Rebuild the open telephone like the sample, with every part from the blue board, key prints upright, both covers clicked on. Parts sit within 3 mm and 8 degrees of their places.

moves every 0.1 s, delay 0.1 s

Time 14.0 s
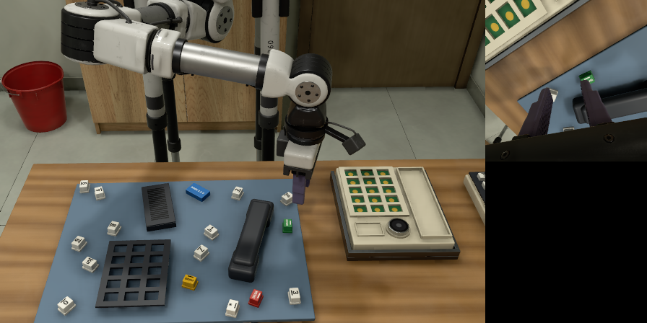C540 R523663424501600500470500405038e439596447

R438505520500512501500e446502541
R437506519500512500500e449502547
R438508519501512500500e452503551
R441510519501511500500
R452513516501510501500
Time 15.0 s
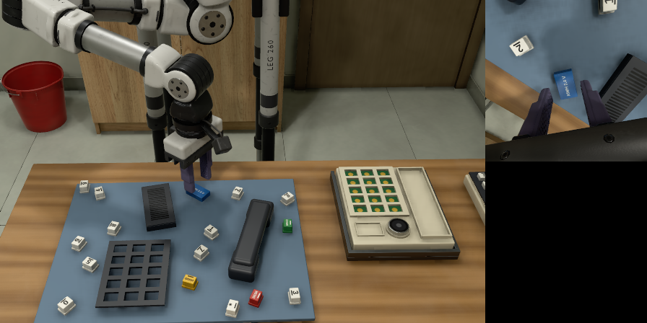C540 R479671439500600500441500419038e402598484

R499506501
R498512502
R498515502
R499513501
R500508500
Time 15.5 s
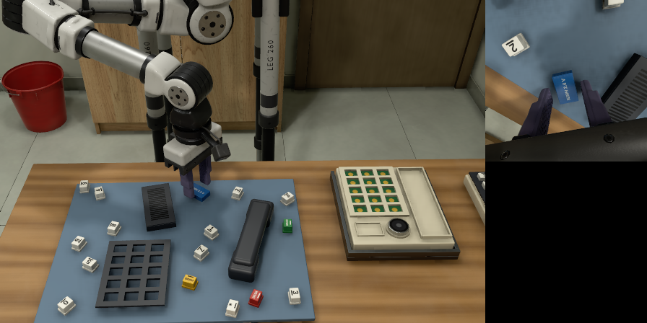C540 R478675440500600500441500419038e401600484

hold
hold
hold
R500500500500500500483
hold
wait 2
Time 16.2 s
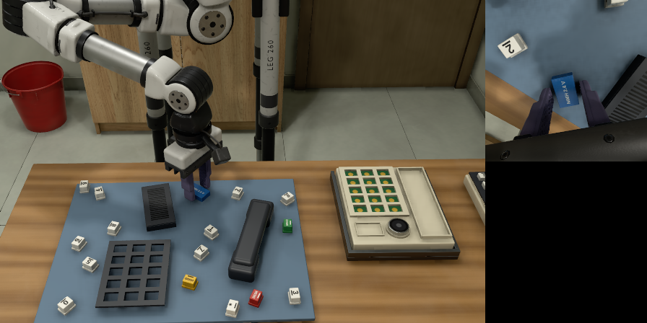C540 R478677440500600500441500419028e401601484

hold
hold
R500492500500500500495
R501479500
R511473496500508500500
R530478489500521500500
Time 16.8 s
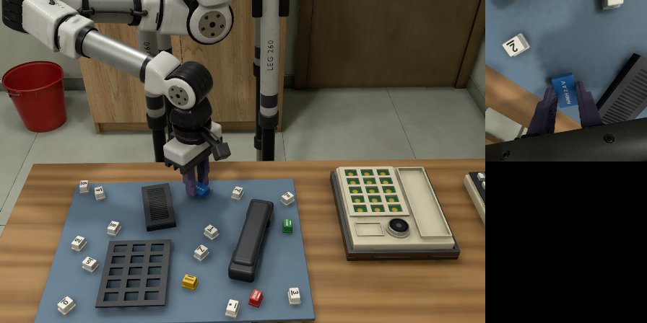C540 R478673440500600500441500419025e401599484

R545485483501532500500
R550490480500539500500e536497452
R550493480500542500500e537503454
R550495481500544500500e540498459
R550495481500546500500e541503461
